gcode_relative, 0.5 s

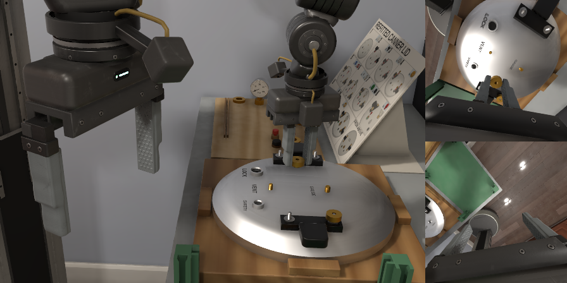R 502 -329 335, 0 0 -100, 0 -100 0, 110. L 511 137 162, 0 0 -100, 73 68 0, 25. Base. Camera 777 -625 567, -45 78 -43, 86 50 2

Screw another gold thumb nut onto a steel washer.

T2 G91 G1 X20.3 Y-63.8 Z-10.2 A0.3 B0.1 C26.9 S15.2
